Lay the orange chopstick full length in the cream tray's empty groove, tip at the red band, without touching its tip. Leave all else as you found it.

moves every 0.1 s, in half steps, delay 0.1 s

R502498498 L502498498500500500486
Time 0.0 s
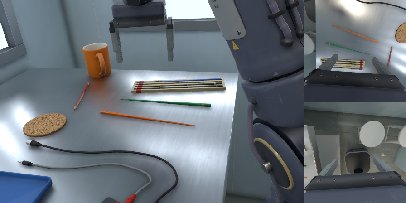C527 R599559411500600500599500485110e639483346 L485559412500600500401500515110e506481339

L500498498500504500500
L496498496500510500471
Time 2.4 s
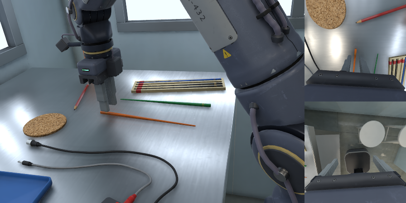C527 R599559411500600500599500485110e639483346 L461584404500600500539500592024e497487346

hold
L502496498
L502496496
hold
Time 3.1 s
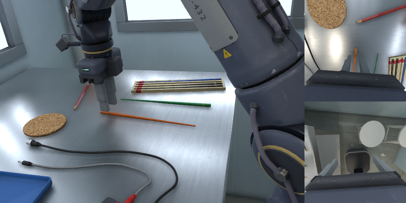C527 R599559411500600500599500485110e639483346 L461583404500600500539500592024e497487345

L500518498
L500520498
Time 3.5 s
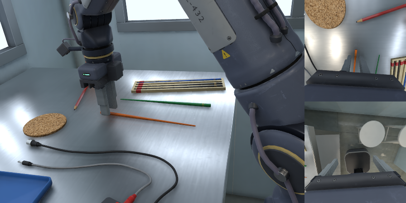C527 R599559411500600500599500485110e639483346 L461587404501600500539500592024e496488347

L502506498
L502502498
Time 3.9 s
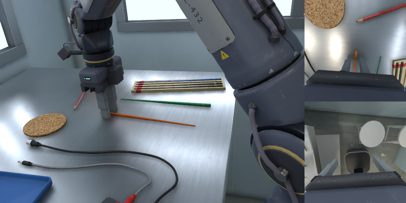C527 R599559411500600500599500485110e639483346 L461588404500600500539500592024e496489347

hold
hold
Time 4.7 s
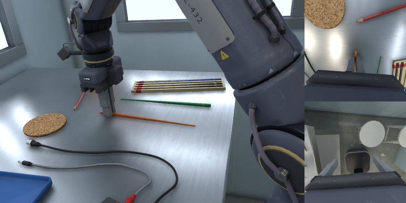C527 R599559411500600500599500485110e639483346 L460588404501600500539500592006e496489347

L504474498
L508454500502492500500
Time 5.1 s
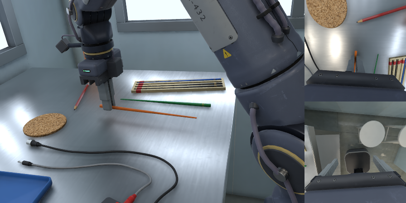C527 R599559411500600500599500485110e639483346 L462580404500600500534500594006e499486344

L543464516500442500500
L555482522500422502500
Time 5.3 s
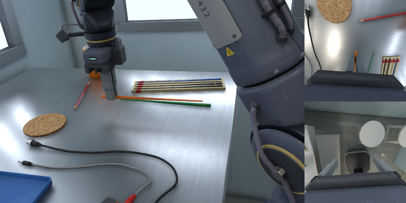C527 R599559411500600500599500485110e639483346 L464577405500600500521500598006e499486344

L565492528500408502500
L569498529500404500500
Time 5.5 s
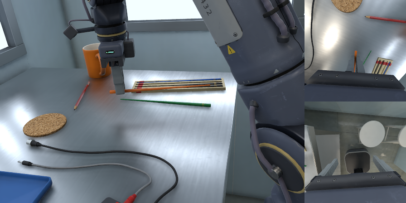C527 R599559411500600500599500485110e639483346 L470576408499600500492500600006e501485343

L569498529500402500500
L569498527500402500500
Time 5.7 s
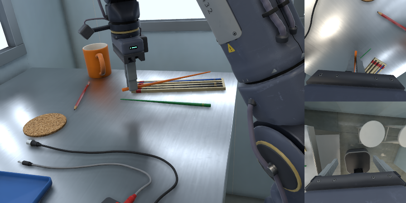C527 R599559411500600500599500485110e639483346 L479576412499600500451500587006e503484345

L569498527500402500500
L571498527500400500500
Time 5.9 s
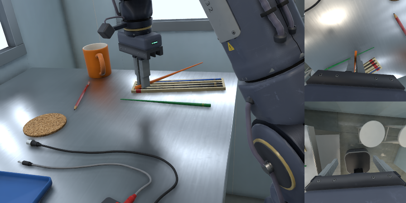C527 R599559411500600500599500485110e639483346 L484576414499600500430499572006e504484346

L569498527500402498500
L569498527500402498500
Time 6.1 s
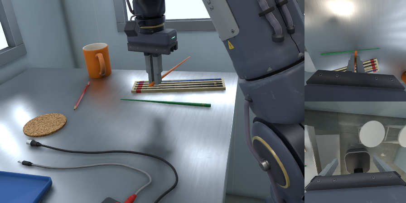C527 R599559411500600500599500485110e639483346 L493576418499600499407500536006e507484349

L569498529500400500500
L569498529498400500500
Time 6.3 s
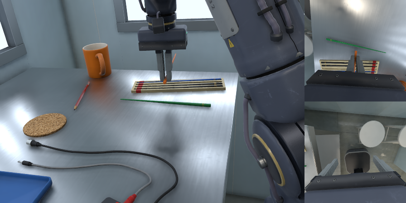C527 R599559411500600500599500485110e639483346 L500576421500600499400500501006e508484351

L571498529500402500500
L571498527500402498500
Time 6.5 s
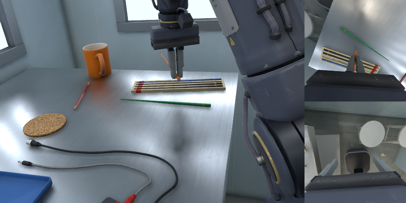C527 R599559411500600500599500485110e639483346 L507576425500600498405500467006e511484354

L571498527500400498500
L569498529500400498500
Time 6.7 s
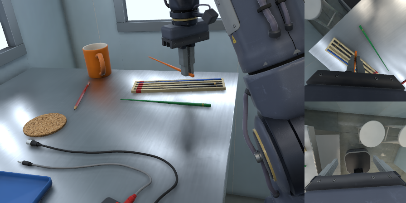C527 R599559411500600500599500485110e639483346 L514576428501600498423500437006e514484357

L567500529500404500500
L561504526500414500500
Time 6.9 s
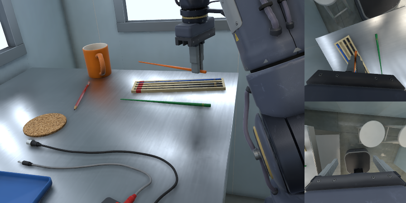C527 R599559411500600500599500485110e639483346 L521576431502600499448500414006e517485360

L553510520500426500500
L537520513500448500500
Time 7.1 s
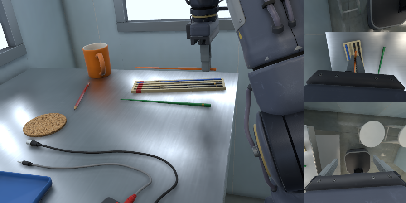C527 R599559411500600500599500485110e639483346 L526577433502600499473499404006e521485363

L522528507500470500500
L508526502500486500500
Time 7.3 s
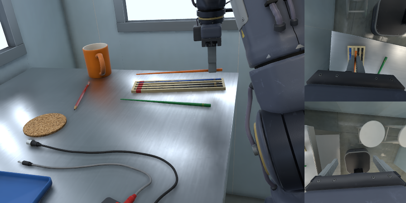C527 R599559411500600500599500485110e639483346 L529579434502600499483499401006e522486364

L504518500
L500506498502500500500
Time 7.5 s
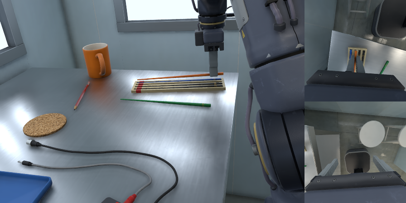C527 R599559411500600500599500485110e639483346 L529582435502600499487499401006e523487366

hold
hold
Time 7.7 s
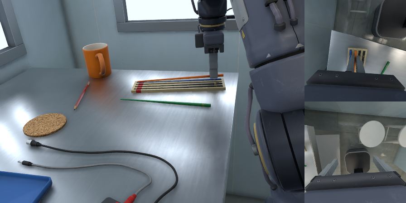C527 R599559411500600500599500485110e639483346 L529582435502600500487500401006e523487366

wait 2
L500502500
L500504500
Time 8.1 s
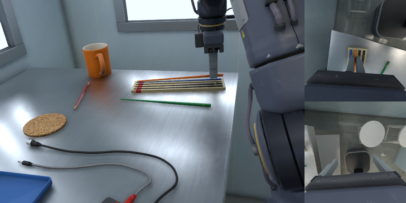C527 R599559411500600500599500485110e639483346 L529582435502600500487500401006e523487366

L500504500
L498504500500498500500
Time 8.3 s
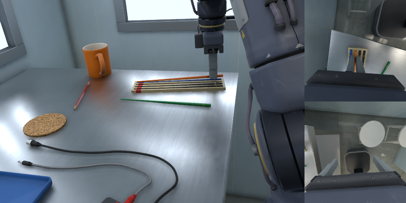C527 R599559411500600500599500485110e639483346 L529583435502600500487500401006e523487366

L498506500
L500508498
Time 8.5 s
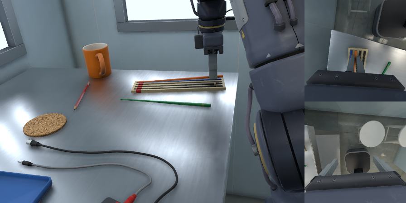C527 R599559411500600500599500485110e639483346 L529584435502600499488500401006e523487367

L500508498
L498504498
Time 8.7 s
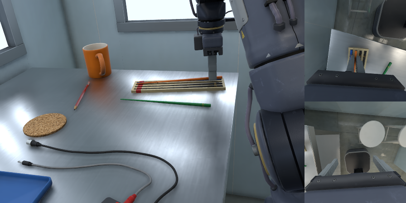C527 R599559411500600500599500485110e639483346 L529585435503600499488500401006e523487367

L498502498
L498500498
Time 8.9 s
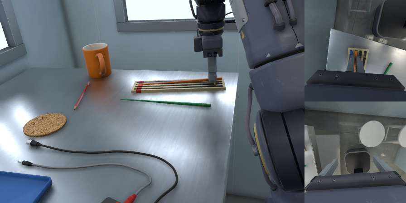C527 R599559411500600500599500485110e639483346 L528585435503600499488500401006e523488367

hold
hold
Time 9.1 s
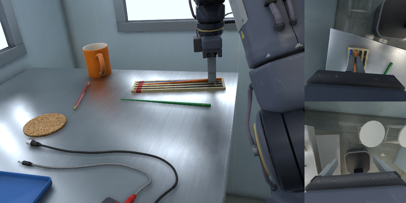C527 R599559411500600500599500485110e639483346 L528586435503600499488500401006e523488367

hold
L500498498500500500510
L500498498500500500504
hold
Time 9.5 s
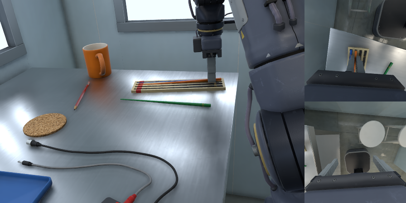C527 R599559411500600500599500485110e639483346 L528586435503600499488500401006e523488367

hold
L502494498
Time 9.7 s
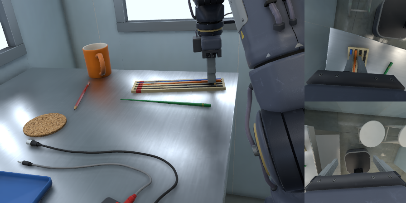C527 R599559411500600500599500485110e639483346 L528586435503600499488500401016e523488367

L502488498
L502476498500500500516
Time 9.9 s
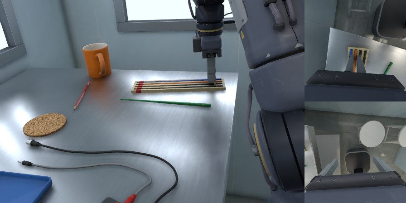C527 R599559411500600500599500485110e639483346 L528585435503600499488500401009e523488367

L500458498
L500442500500500500540
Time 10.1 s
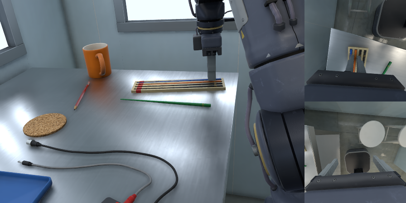C527 R599559411500600500599500485110e639483346 L528584435503600499488499401009e523487366

L500430498500500500540
L502430498500500500540
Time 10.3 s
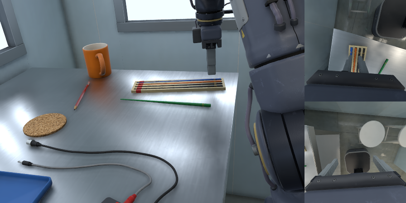C527 R599559411500600500599500485110e639483346 L528576435503600499488500401033e522485363

L502434498500500500540
L502450498500500500540
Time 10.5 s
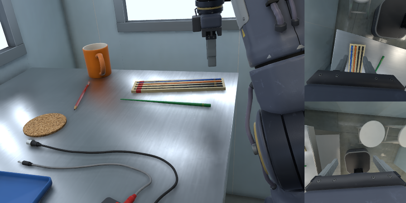C527 R599559411500600500599500485110e639483346 L528569435503600499488500401062e522484361

L502468498500500500540
L500484498500500500527
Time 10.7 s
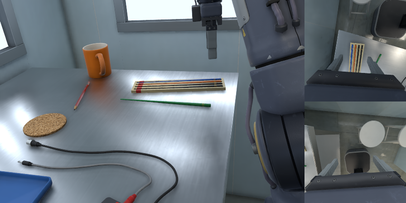C527 R599559411500600500599500485110e639483346 L528565435503600499488500401083e522484360

hold
hold
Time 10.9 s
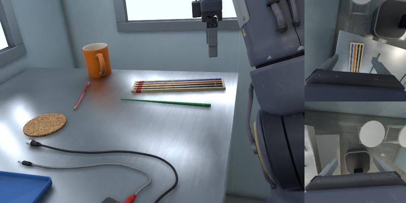C527 R599559411500600500599500485110e639483346 L528563435503600499488500401110e522484360

hold
L502498498
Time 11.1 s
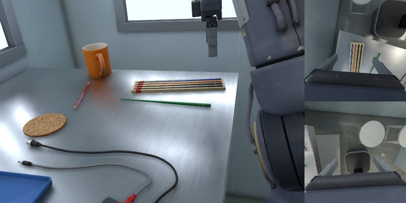C527 R599559411500600500599500485110e639483346 L528563435503600499488500401110e522484360

hold
hold
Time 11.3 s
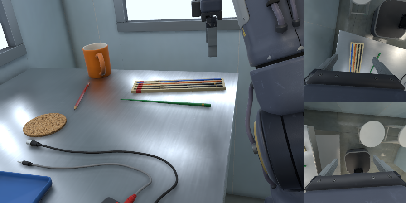C527 R599559411500600500599500485110e639483346 L528563435503600499488500401110e522484360

hold
hold
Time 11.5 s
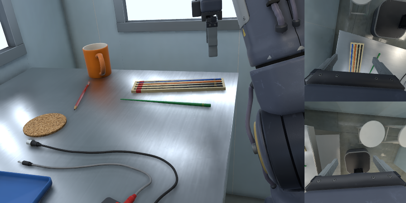C527 R599559411500600500599500485110e639483346 L528563435503600499488500401110e522484360

hold
hold
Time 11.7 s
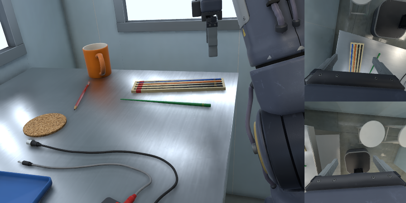C527 R599559411500600500599500485110e639483346 L528563435503600499488500401110e522484360

done
